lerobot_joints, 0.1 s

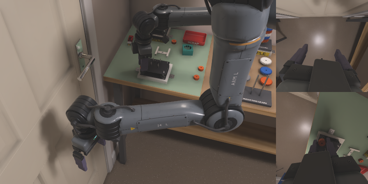R joints 1 1 -19 88 -36 -89 15, 389 -83 64, 0 -1 -100, 65 -76 1, 31. L joints -10 -6 31 101 -27 -90 -4, 330 380 70, 0 0 -100, 0 -100 0, 94. Torso joints 785. Base. Camera -23 729 852, 33 -61 -72, -88 -47 0
{"right_j1.pos": 1.4, "right_j2.pos": 0.7, "right_j3.pos": -19.4, "right_j4.pos": 88.0, "right_j5.pos": -36.5, "right_j6.pos": -88.8, "right_j7.pos": 15.1, "right_grip.pos": 33, "left_j1.pos": -9.6, "left_j2.pos": -5.8, "left_j3.pos": 30.7, "left_j4.pos": 101.4, "left_j5.pos": -26.8, "left_j6.pos": -90.2, "left_j7.pos": -4.3, "left_grip.pos": 100, "t1.pos": 785.0, "forward.pos": 0.0, "left.pos": 0.0, "turn_left.pos": 0.0}

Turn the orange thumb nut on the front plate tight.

{"right_j1.pos": 3.5, "right_j2.pos": 0.0, "right_j3.pos": -17.1, "right_j4.pos": 85.7, "right_j5.pos": -50.8, "right_j6.pos": -88.7, "right_j7.pos": -2.3, "right_grip.pos": 33, "left_j1.pos": -9.6, "left_j2.pos": -5.9, "left_j3.pos": 30.7, "left_j4.pos": 101.4, "left_j5.pos": -26.8, "left_j6.pos": -90.2, "left_j7.pos": -4.3, "left_grip.pos": 100, "t1.pos": 785.0, "forward.pos": 0.0, "left.pos": 0.0, "turn_left.pos": 0.0}
